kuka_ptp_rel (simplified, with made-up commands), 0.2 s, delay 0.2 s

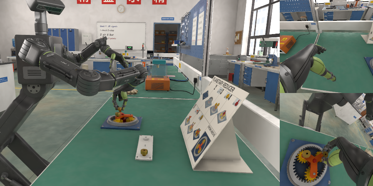R joints 64 30 -64 78 103 -103 -96, 434 -133 76, -2 0 -100, -81 59 2, 18, tips 15 29 124, 25 61 126, 6 63 125, -10 42 56, -22 42 51. L joints 22 69 0 127 74 -73 62, 438 273 253, 12 -53 -84, -98 -22 -1, 96, tips 15 12 123, 21 -106 124, 4 -106 125, -13 -107 122, -28 -104 102. Torso joints 405. Base. Camera 399 -1332 399, 11 97 -20, 99 -11 2

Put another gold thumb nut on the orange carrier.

R: GRIP(2.6)
R: SET_thumb({thumb_x -1.0, thumb_y 0.2, thumb_z 0.3})
R: SET_index({index_x -0.5, index_y -1.4, index_z -0.2})
L: PTP_REL {A1 0.05, A2 -0.02, A3 -0.06, A4 -0.02, A5 -0.01, A6 -0.01, A7 0.00}
